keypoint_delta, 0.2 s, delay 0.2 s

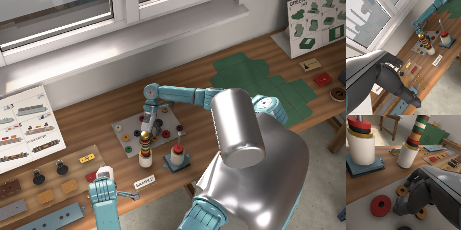R -16 1555 988, 30 93 -20, -56 0 -83, 19, tips 17 23 107, 17 69 107, 6 43 74. L -150 1204 574, 0 100 0, 22 0 -97, 96, tips 15 12 123, 21 -106 124, 4 -106 125. Base. Camera 1558, 3 81 59, 100 -4 0

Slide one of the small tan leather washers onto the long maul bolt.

R500500500496500494504500506t501503500i501493500m500500500 L500500500 B500500500
